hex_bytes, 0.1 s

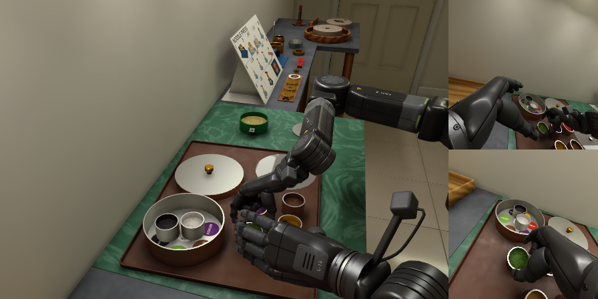R 54 609 625, -14 95 -28, -89 0 45, 43, tips 15 7 124, 15 86 125, 6 44 74, -10 40 66, -22 39 60. L 84 416 422, -9 50 86, 97 24 -4, 96, tips 15 12 123, 21 -106 124, 4 -106 125, -13 -107 122, -28 -104 102. Camera 676, -1 54 84, 100 1 0

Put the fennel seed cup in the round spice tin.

7F87F88268008008008D4800800800800800800800800800800800800800800800800800800800800800000800800800800800800800800800800800800800800800
